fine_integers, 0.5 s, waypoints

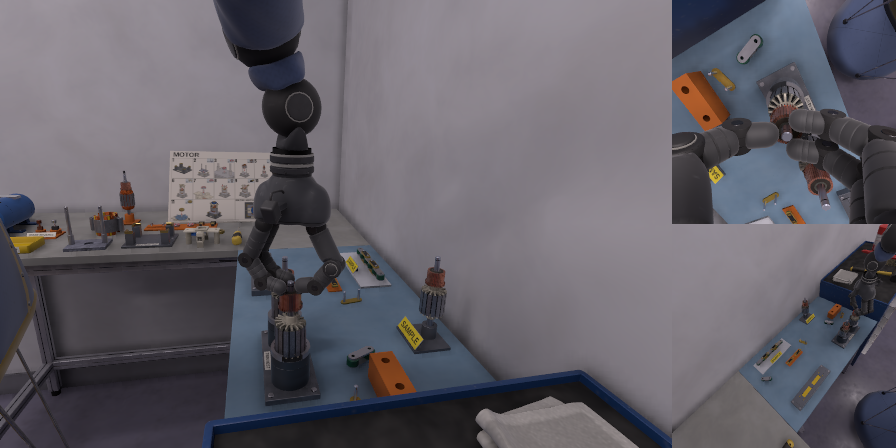R 555 -232 165, 1 0 -100, -70 71 -1, 7, tips 0 -16 156, 15 14 158, -15 13 158. Base. Camera 373 -699 417, 46 84 -28, 88 -46 4
55513,-23207,16527,-11948,28973,-37,722,0,-1626,15632,1517,1354,15776,-1517,1338,15765,0,0,0

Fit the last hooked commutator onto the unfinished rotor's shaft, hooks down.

55481,-23297,13375,-11965,29017,-31,0,0,-288,15056,1517,394,15372,-1517,434,15390,0,8,2
